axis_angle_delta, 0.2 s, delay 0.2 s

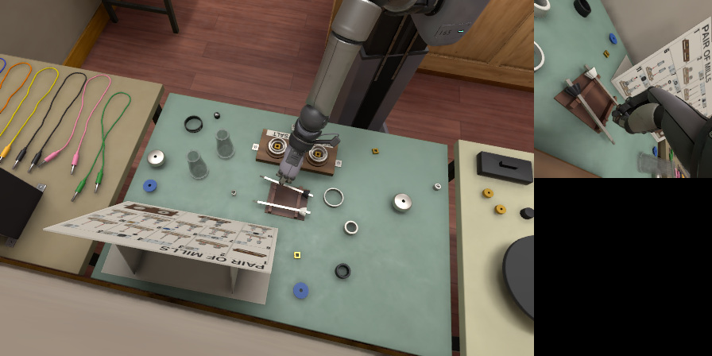R 422 -505 83, -9 -20 -98, 88 -48 1, 0, tips 14 39 103, 19 44 105, 4 41 102, -8 31 50. Base. Camera 777 -620 897, -40 7 -91, 14 99 2

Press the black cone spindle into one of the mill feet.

position: 0.3 0.5 -0.8; rotation: 0.89 -0.46 -0.08 6.0; gripper: 2.2; thumb: -0.1 -1.7 0.2; index: 0.2 1.4 0.1; middle: 0.1 1.5 0.3; ring: 0.0 0.3 0.5
base: 0.0 0.0 0.0
